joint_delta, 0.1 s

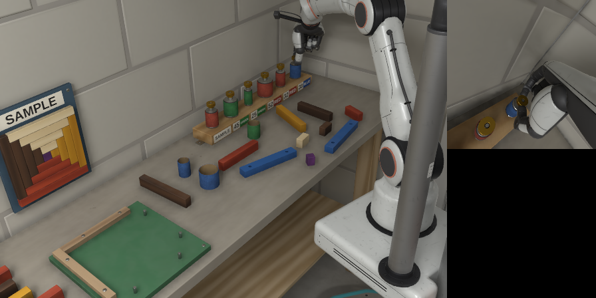R joints 21 31 78 -24 41 24, 772 -277 96, 10 10 -99, 71 -70 0, 7, tips 20 46 154, 26 86 156, 9 64 89, -15 61 79, -31 59 72. Torso joints 410. Base. Camera -517 894 832, 71 -46 -54, -57 -82 -5

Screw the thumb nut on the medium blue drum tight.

R504499501522495469493t511522490i503481490m500500500r501500500l501500500 B500500500
